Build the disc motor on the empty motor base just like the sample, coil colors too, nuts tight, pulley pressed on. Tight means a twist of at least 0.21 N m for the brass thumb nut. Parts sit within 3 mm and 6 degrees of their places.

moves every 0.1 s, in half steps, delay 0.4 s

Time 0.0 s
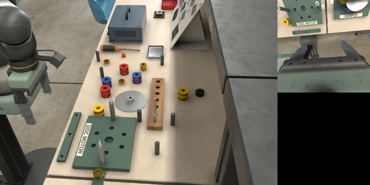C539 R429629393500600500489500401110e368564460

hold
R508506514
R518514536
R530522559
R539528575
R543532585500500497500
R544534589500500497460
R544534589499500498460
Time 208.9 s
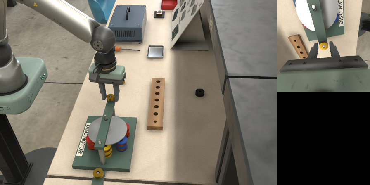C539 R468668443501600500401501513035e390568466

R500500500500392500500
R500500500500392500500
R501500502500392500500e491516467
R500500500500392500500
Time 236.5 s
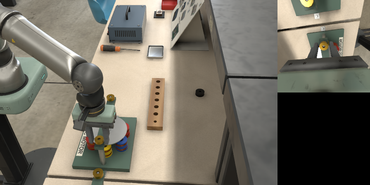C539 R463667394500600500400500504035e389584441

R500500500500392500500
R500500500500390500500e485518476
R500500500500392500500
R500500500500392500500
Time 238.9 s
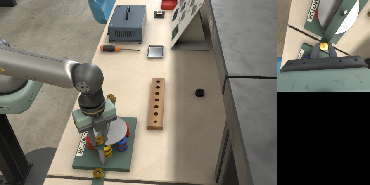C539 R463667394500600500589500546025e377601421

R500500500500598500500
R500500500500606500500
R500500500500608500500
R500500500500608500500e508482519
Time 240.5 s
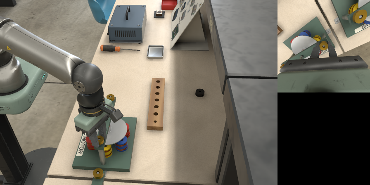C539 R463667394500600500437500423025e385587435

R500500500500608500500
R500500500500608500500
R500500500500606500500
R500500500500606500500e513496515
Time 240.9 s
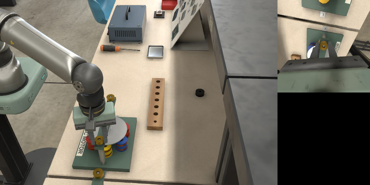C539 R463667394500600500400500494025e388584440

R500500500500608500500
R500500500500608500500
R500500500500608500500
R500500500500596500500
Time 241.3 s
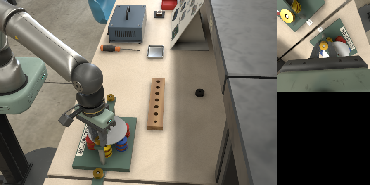C539 R463667394500600500428500569025e393582445

R500500500500574500500e509498509
R500500500500548500500
hold
R500500500500504500500
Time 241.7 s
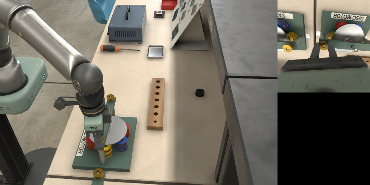C539 R463668394500600500501500600025e396581449

hold
hold
R500500500500500500510
hold
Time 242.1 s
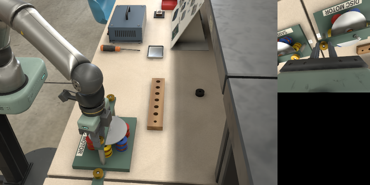C539 R463668394500600500530500595025e398581450

hold
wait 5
R500500500500478500500
R500500500500442500500
R499500498500414500500
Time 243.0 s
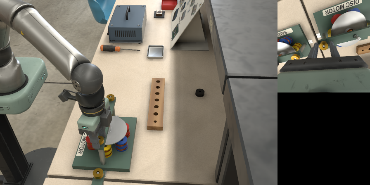C539 R463668394500600500530500595035e398581450

R500500500500398500500
R500500500500394500500e481506477
R500500500500392500500
R499500498500392500500
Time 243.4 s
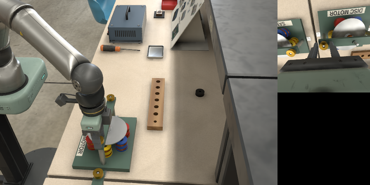C539 R463668394500600500501500600035e397581450

R501500502500392500500
R500502500500392500500e483510476
R499502498500392500500
R500500500500392500500
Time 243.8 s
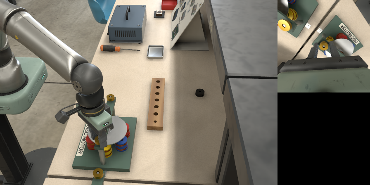C539 R463667394500600500428500569035e393582445

R501498502500390500500e484512477
R500500500500392500500
R499500498500392500500
R501500502500392500500e484516477
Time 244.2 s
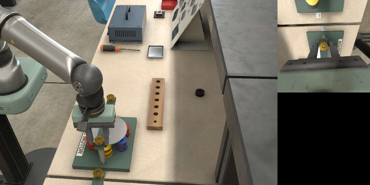C539 R463668394500600500400500494035e389584441

R500500500500392500500
R499500498500392500500
R500500500500392500500e485518476
R500502500500392500500
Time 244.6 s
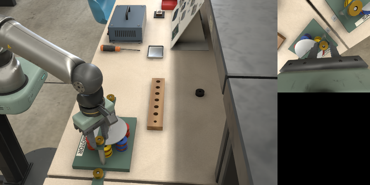C539 R463667394500600500438500422035e386586436

R500502500500392500500
R501500502500392500500e486522478
R500500500500392500500
R499500498499392498500
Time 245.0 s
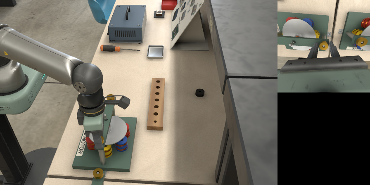C539 R463667394500600500516500401035e382590431

R501500502499390498500
R500500500500392500500e490524480
R500500500500392500500
R500500500500408500500
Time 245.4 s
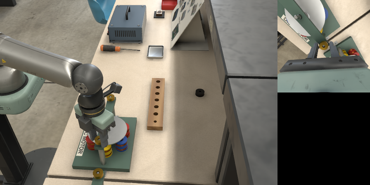C539 R463668394500600500583500445035e380595426

R500500500500434500500e495516489
R500502500500462500500
R500500500500486500500
R500500500
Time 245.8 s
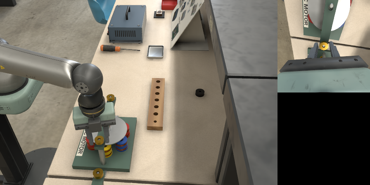C539 R463667394500600500597500523035e377599422

hold
R500500500500500500484
hold
hold
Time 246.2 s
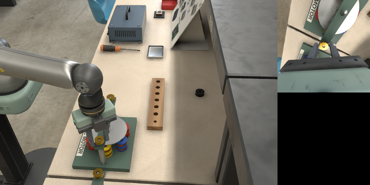C539 R463667394500600500589500546035e377601421

hold
R500500500500520500494
R500500500500552500500
R500500500500580500500e504484512
R500500500500598500500
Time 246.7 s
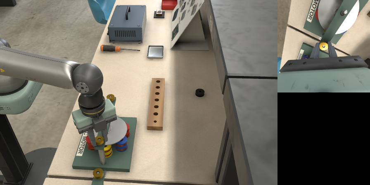C539 R463668394500600500589500546025e377601421

R500500500500606500500
R500500500500608500500e509480516
R500500500500608500500
R500500500500608500500
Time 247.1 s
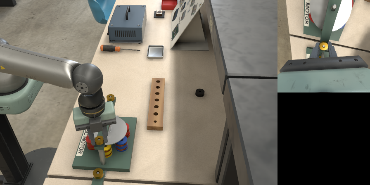C539 R463668394500600500599500512025e378599422

R500500500500608500500
R500500500500608500500e511484519
R500500500500608500500
R500500500501608502500
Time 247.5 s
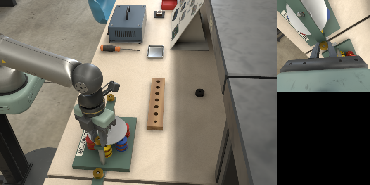C539 R463668394500600500577500436025e380594426

R500500500501608502500
R500500500500608500500e513486518
R500500500500608500500
R500500500500608500500
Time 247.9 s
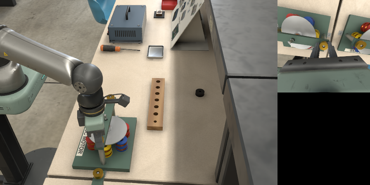C539 R463668394501600500504500400025e382590431

R500500500500608500500
R500500500500608500500e513490518
R500500500500606500500
R500500500500608500500
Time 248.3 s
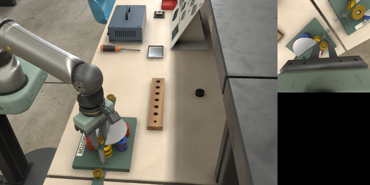C539 R463668394500600500429500429025e386587436

R500500500500608500500
R500500500500608500500
R500500500500608500500e513494515
R500500500500608500500
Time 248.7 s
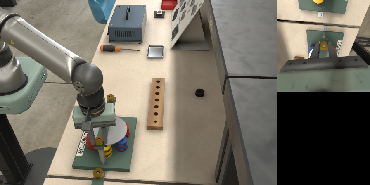C539 R463668394500600500400500504025e389584441

R500500500500608500500
R500500500500608500500
R500500500500596500500
R500500500500574500500e507500510
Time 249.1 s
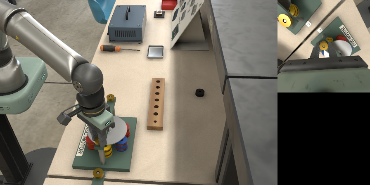C539 R463668394500600500436500576025e393582445

R500500500500546500500
R500500500500520500500
hold
hold
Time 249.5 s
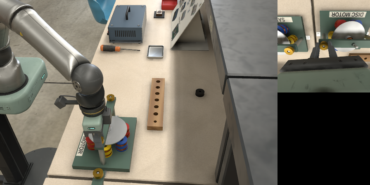C539 R463668394500600500509500600025e397581450

R500500500500500500510
hold
hold
hold
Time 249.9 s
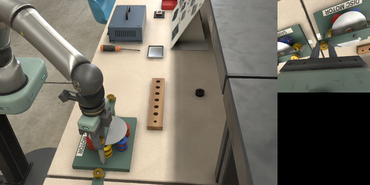C539 R463668394500600500530500595025e397581450

R500500500500492500500
R500500500500460500500
R500500500500426500500
R499500498500404500500
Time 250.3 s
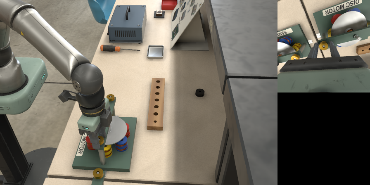C539 R463668394500600500530500595035e397581450

R500500500500396500500
R500500500500392500500e480506475
R500500500500392500500
R499500498500392500500
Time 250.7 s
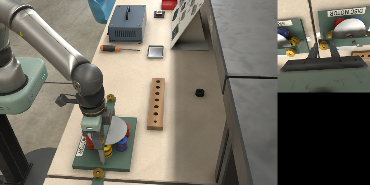C539 R463668394500600500501500600035e396582449

R500502500500392500500
R500502500500392500500e481510477
R500500500500392500500
R500500500500392500500
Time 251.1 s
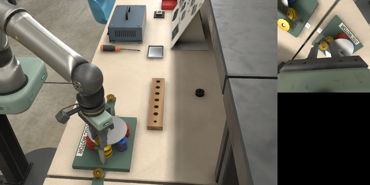C539 R463668394500600500428500569035e392583444

R501500502500392500500
R500500500500392500500e483514476
R500500500500390500500
R499500498500392500500
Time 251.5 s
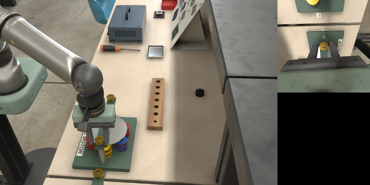C539 R463668394500600500400500494035e389584440

R500500500500392500500e485516476
R500500500500392500500
R500500500500392500500
R501500502500392500500e486520478
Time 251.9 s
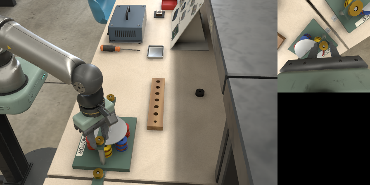C539 R463668394500600500438500422035e385587435

R500500500498392501500
R499502498500392500500
R500500500500392500500e486524478
R500500500500392500500
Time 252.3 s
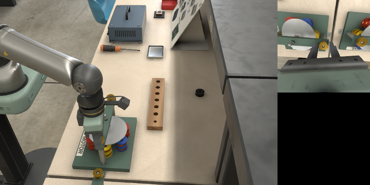C539 R463668394500600500516500401035e382590431

R500500500500392500500
R501500502499392498500e489524481
R500502500500396500500
R499500498500420500500
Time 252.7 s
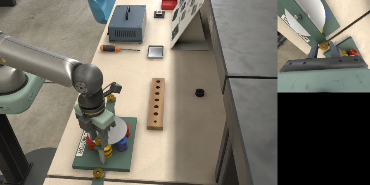C539 R463668394500600500584500445035e379595426

R500500500500448500500
R500500500500474500500
hold
hold
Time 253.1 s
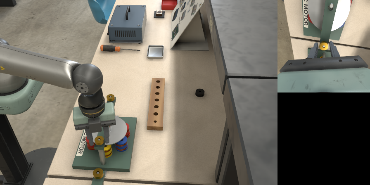C539 R463668394500600500597500524035e377600422

R500500500500502500484
hold
hold
hold
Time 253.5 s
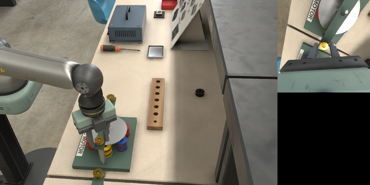C539 R463668394500600500588500547035e377602421

R500500500500506500494
R500500500500534500500
R500500500500566500500e503488508
R500500500500588500500
